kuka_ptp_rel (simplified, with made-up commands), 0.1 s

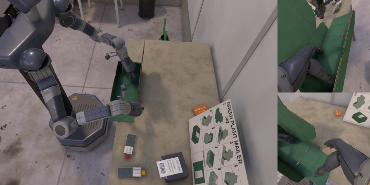R joints 55 54 -56 85 72 -88 20, 510 -226 102, -32 48 -81, 95 14 -29, 96, tips 15 -12 123, 21 106 124, 4 107 125, -13 107 122, -28 105 102. L joints 38 38 -71 102 41 -72 -3, 470 38 29, 1 -2 -100, -68 73 -3, 96, tips 15 12 123, 23 -105 124, 7 -106 126, -10 -40 66, -21 -39 59. Torso joints 531. Base. Camera 592 -809 1119, -3 55 -83, 100 8 1

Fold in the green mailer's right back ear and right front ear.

L: PTP_REL {A1 0.11, A2 -0.29, A3 -0.29, A4 -1.12, A5 0.38, A6 0.51, A7 -1.19}
